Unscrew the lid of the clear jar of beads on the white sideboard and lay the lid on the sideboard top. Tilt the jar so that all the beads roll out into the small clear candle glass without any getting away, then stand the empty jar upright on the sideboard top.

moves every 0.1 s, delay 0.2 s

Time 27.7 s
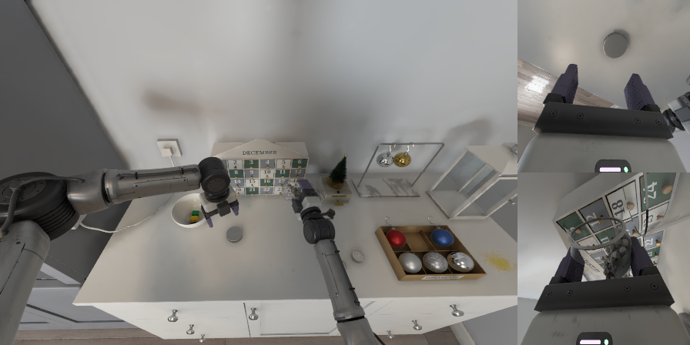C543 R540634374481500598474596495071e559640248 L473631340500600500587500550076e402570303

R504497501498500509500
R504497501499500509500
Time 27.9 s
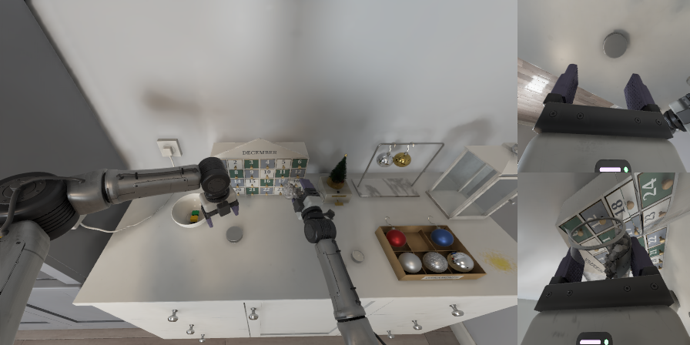C543 R541634374481500598467594494071e559639248 L473631340500600500587500550076e402570303

R504498501499500509500
R504498501498500509500
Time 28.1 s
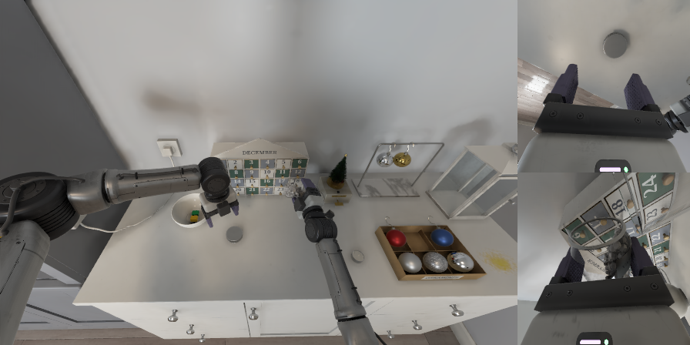C543 R542633374481500598462592493071e559639248 L473631340500600500587500550076e402570303

R504497501498500510500
R504497501498500510500
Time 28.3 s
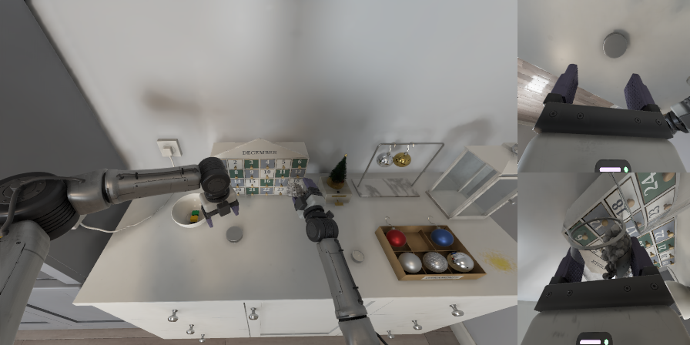C543 R543633374481500598455589491071e560639248 L473631340500600500587500550076e402570303

R504497501498500509500
R504497501498500509500
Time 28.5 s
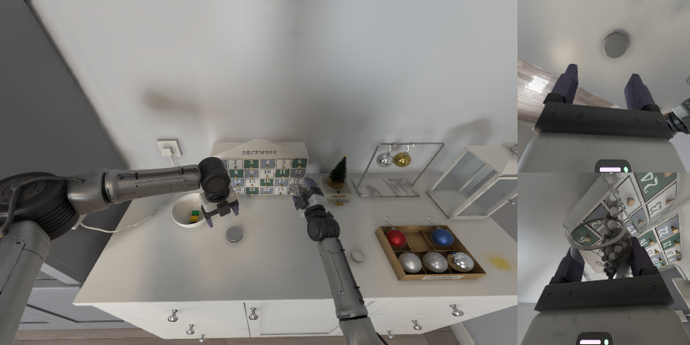C543 R543633375481500598448585490071e560639248 L473631340500600500587500550076e402570303

R504497501499500509500
R504498501499500509500
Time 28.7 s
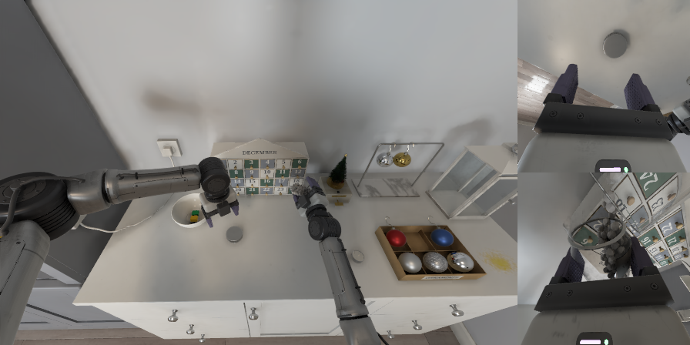C543 R544632375481500598443581489071e560639248 L473631340500600500587500550076e402570303

R505498501498500509500
R505497501498500510500
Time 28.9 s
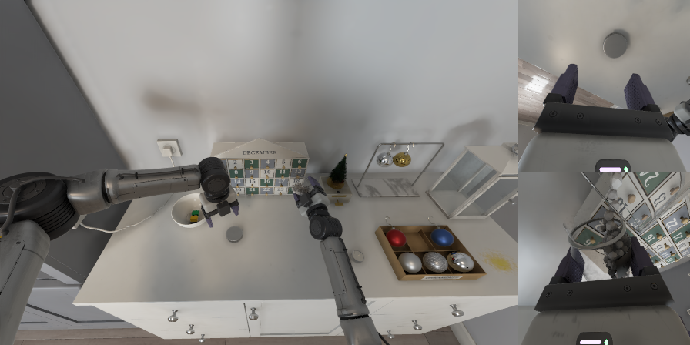C543 R545632375481500598437577488071e560639248 L473631340500600500587500550076e402570303

R504497501498500510500
R504498501498500509500
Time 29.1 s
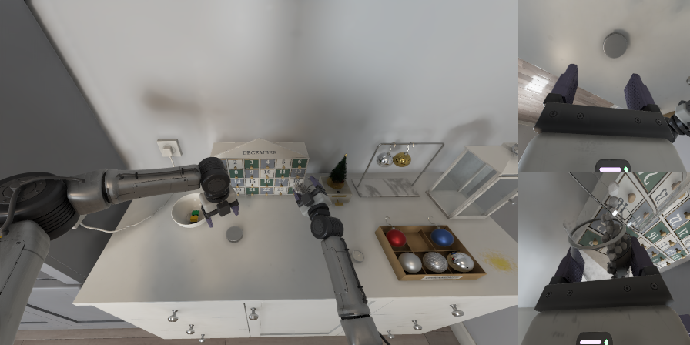C543 R546631375481500598432572487071e560639248 L473631340500600500587500550076e402570303

R503498501498500509500
R504498501499500509500
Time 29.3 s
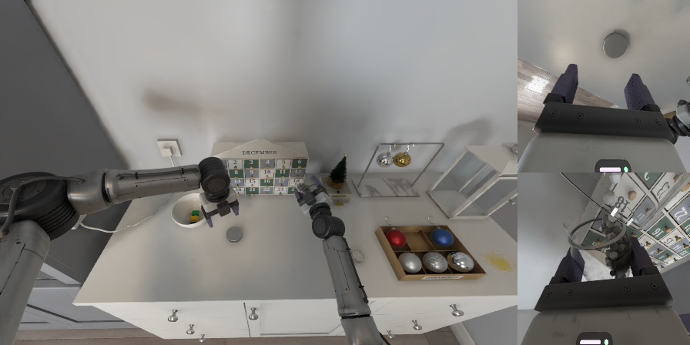C543 R547631375481500598428568486071e560639248 L473631340500600500587500550076e402570303

R504498501499501509500
R504499501498500509500
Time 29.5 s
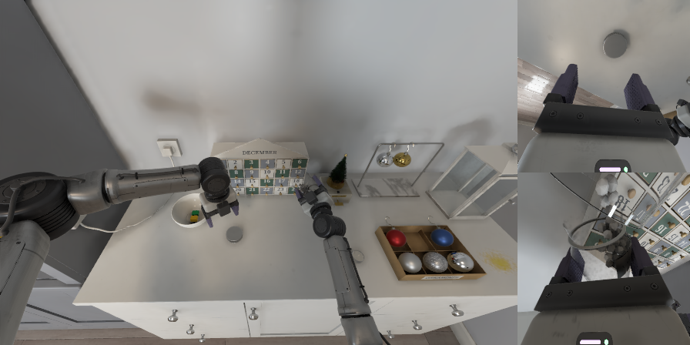C543 R548630375481500598423562485071e560638249 L473631340500600500587500550076e402570303

R503499501498500510500e494500501
R504499501498500509500
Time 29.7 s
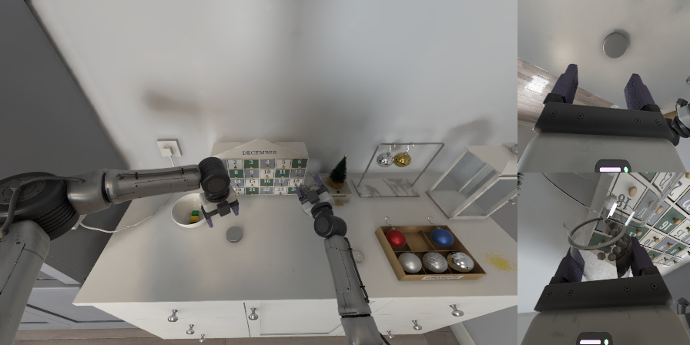C543 R548630375482500598418556485071e559638249 L473631340500600500587500550076e402570303

R503499501498500509500
R504499501499500508500
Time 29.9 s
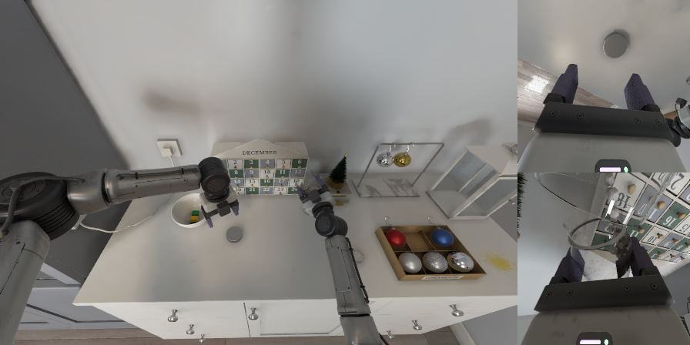C543 R549630376482500598415551484071e559638249 L473631340500600500587500550076e402570303

R503499501499500506500
R503500501499500504500
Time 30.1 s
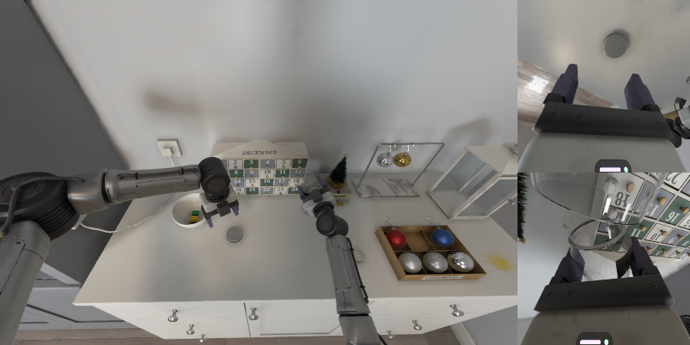C543 R550630376482500598412545484071e558638249 L473631340500600500587500550076e402570303

hold
hold
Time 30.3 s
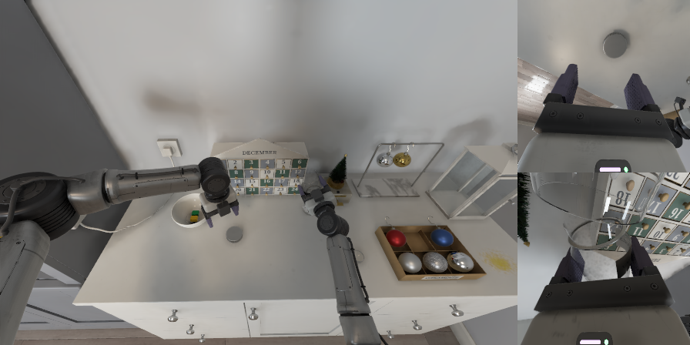C543 R550630376481500598410541483071e558638249 L473631340500600500587500550076e402570303

hold
hold
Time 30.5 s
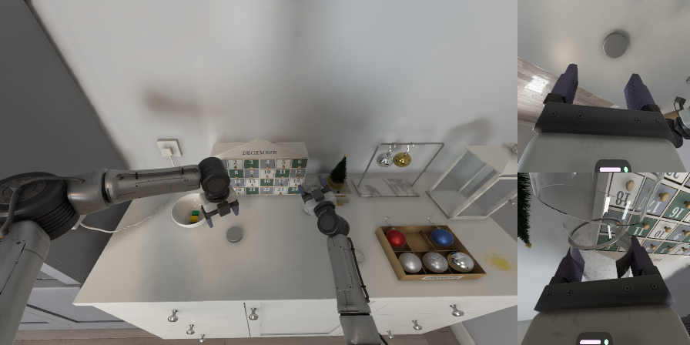C543 R551630376481500598410541483071e558638249 L473631340500600500587500550076e402570303

hold
R496496499501500495500
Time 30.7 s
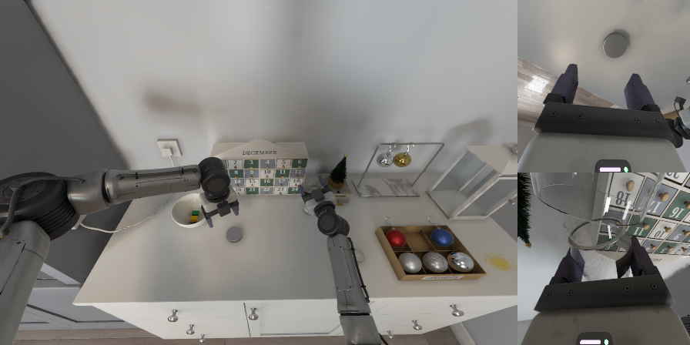C543 R551630376482500598410541483071e558638249 L473631340500600500587500550076e402570303

R490494498502500490500
R482493497503500486500
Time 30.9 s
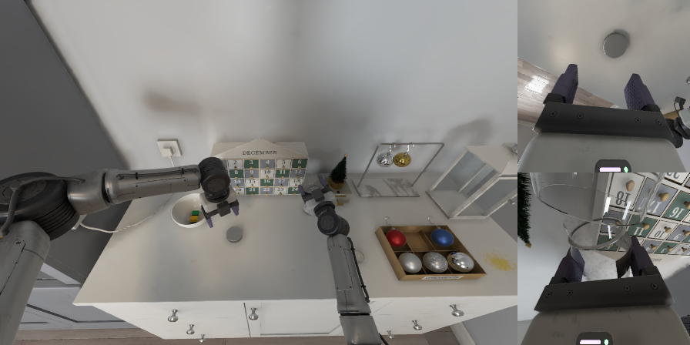C543 R550630376482500598411543483071e558638249 L473631340500600500587500550076e402570303

R477494496504500483500
R477495495504500481500
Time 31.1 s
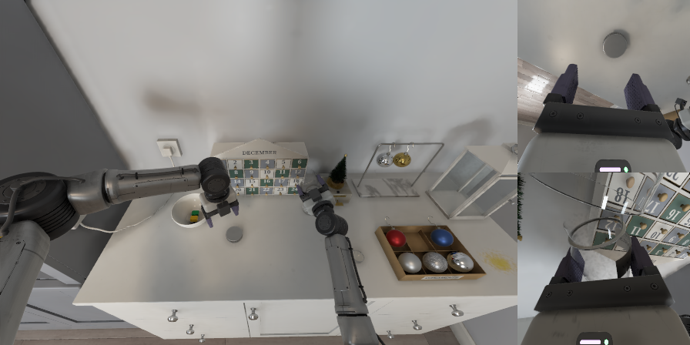C543 R548629375481500598415550484071e557639249 L473631340500600500587500550076e402570303

R481497496504500480500
R488498498505500476500
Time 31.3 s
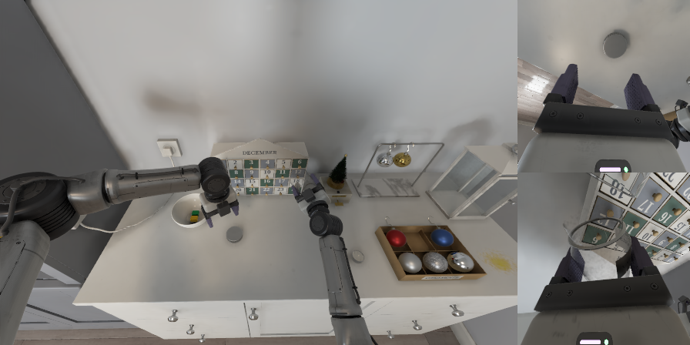C543 R542627374481500598425564486071e553640248 L473631340500600500587500550076e402570303

R495499500506500471500
R499499500507500465500
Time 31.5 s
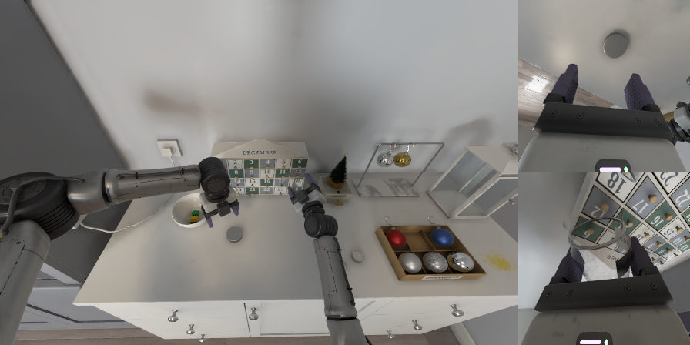C543 R539627374482500598437576488071e552640248 L473631340500600500587500550076e402570303

R499499500508500459500
R498499500508500456500
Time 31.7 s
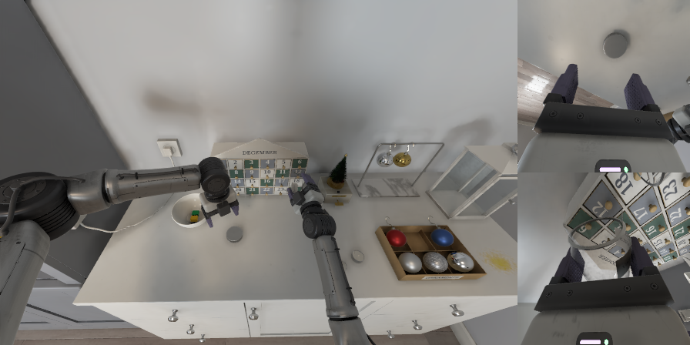C543 R538627374482500598452587491071e554640248 L473631340500600500587500550076e402570303

R498500500508500456500
R498500500509500456500
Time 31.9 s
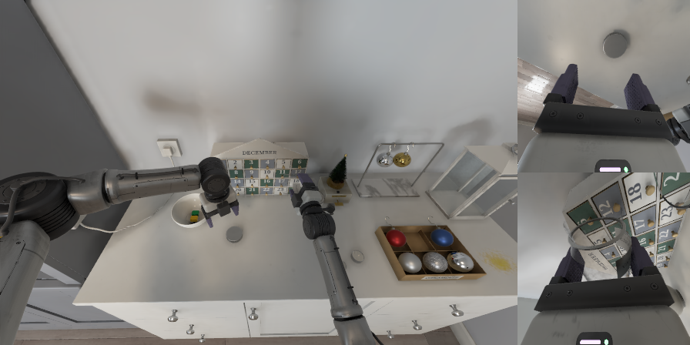C543 R538627374482500598490599498071e559639248 L473631340500600500587500550076e402570303

R499500499509500456500e512496501
R498500499508499456500
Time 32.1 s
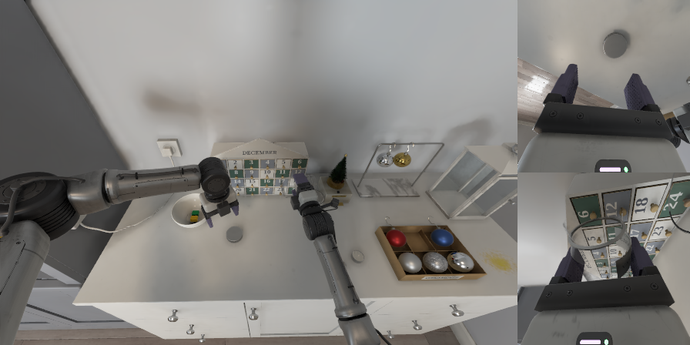C543 R538627374482500598515599503071e560638248 L473631340500600500587500550076e402570303

R498499500508499457500
R498499500508500461500
